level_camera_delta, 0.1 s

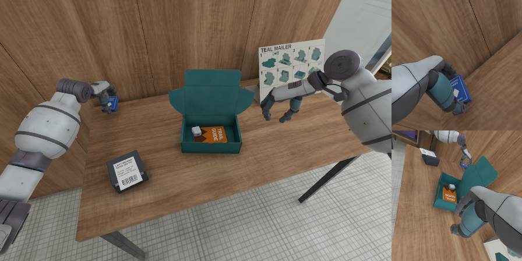R 311 475 504, 0 100 1, -93 -1 36, 31, tips 21 32 153, 29 83 154, 6 84 155. L -436 574 720, -1 97 25, 3 25 -97, 87, tips 21 -3 153, 30 -111 155, 6 -111 155. Base. Head 2 48. Camera 1450, 0 74 67, 100 0 0

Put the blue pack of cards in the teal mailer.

R500500500500500500499t500500500 L500486500506500500485t500487500i500509500m500505500 B500500500
